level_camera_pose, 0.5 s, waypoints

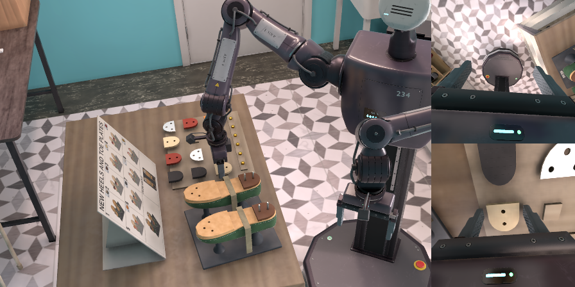R -98 1391 1404, 0 100 0, -15 0 99, 69. L 276 1133 905, 0 100 0, -90 0 43, 110. Base. Camera 2241, -5 67 74, 100 8 0
R475848601500600500485500599069 L569783476500600500410500543110 B500500500

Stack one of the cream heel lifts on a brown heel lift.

R476848601500600500485500599043
